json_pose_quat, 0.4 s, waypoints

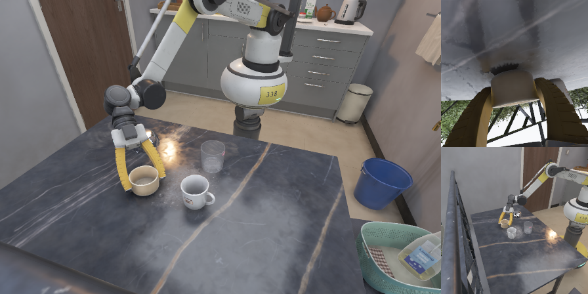R 431 -657 746, 81 4 -59, -5 100 0, 70. Camera 882 -699 1201, -68 41 -61, 48 88 5
{"arm": {"position": [0.431, -0.657, 0.746], "rotation": [0.455, -0.023, 0.890, 0.009], "gripper": 0.070}}

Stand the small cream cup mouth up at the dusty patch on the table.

{"arm": {"position": [0.431, -0.658, 0.739], "rotation": [0.458, -0.022, 0.889, 0.011], "gripper": 0.061}}
